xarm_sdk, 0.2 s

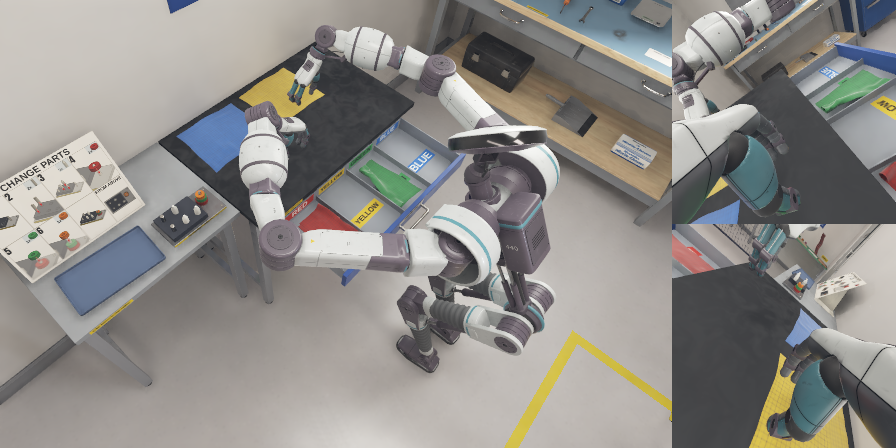R 975 -105 901, 13 0 -99, 0 100 0, 61, tips 21 17 153, 30 99 155, 6 99 154. L 780 154 936, 0 -1 -100, -1 100 -1, 57, tips 22 -19 153, 30 -97 155, 6 -97 155. Base. Camera -5 928 2158, 31 -44 -84, -75 -66 7
right.set_servo_cartesian([975.0, -104.7, 900.5, 179.9, 7.3, -179.8])
right.set_gripper_position(439)
right.move_thumb(21.3, 17.2, 153.3)
right.move_index(29.7, 98.8, 154.6)
right.move_middle(5.8, 99.3, 154.4)
left.set_servo_cartesian([780.4, 153.6, 936.4, -179.5, 0.1, -179.6])
left.set_gripper_position(410)
left.move_thumb(21.5, -19.3, 153.3)
left.move_index(29.9, -97.0, 155.0)
left.move_middle(5.9, -97.2, 154.9)
base.move(0.0, 0.0, 0.0)

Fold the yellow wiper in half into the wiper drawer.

right.set_servo_cartesian([987.9, -104.9, 893.5, 180.1, 7.7, -179.8])
right.set_gripper_position(443)
right.move_thumb(21.0, 16.3, 153.3)
right.move_index(29.7, 99.6, 154.6)
right.move_middle(5.9, 98.9, 154.3)
left.set_servo_cartesian([787.4, 152.1, 936.4, -179.6, 0.2, -179.5])
left.set_gripper_position(411)
left.move_thumb(21.6, -19.0, 153.3)
left.move_index(29.9, -97.1, 155.0)
left.move_middle(5.9, -97.2, 154.8)
base.move(0.0, -0.2, 0.0)
